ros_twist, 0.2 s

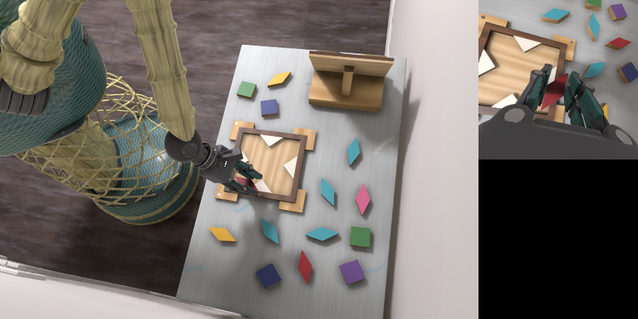R 546 -548 81, 48 -29 -83, -51 -86 0, 33. Camera 600 -919 1077, -6 41 -91, 96 -24 -17

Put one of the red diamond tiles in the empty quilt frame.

twist: {linear: {x: 0.074, y: 0.212, z: -0.002}, angular: {x: 0.03, y: 0.03, z: 0.15}}
gripper: {position: 0.024}
